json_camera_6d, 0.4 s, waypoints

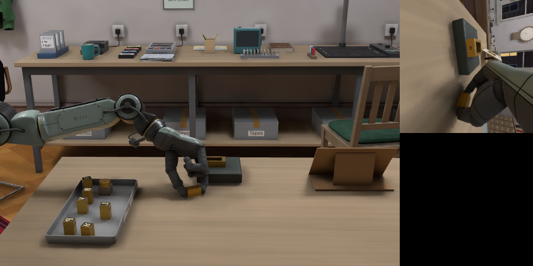R -17 140 1198, 22 91 -35, 95 -11 31, 16, tips 20 30 148, 21 80 150, 8 52 86, -13 48 76. Base. Camera 550, -1 -94 -33
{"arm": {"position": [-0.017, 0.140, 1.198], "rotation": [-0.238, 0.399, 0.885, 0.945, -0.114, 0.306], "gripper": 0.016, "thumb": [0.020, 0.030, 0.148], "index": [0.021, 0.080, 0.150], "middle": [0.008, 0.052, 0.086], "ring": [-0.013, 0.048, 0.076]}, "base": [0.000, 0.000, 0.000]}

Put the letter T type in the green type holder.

{"arm": {"position": [-0.023, 0.130, 1.190], "rotation": [-0.387, 0.425, 0.818, 0.850, -0.179, 0.495], "gripper": 0.002, "thumb": [0.022, 0.048, 0.144], "index": [0.023, 0.061, 0.145], "middle": [0.008, 0.052, 0.079], "ring": [-0.013, 0.050, 0.071]}, "base": [0.000, 0.000, 0.000]}
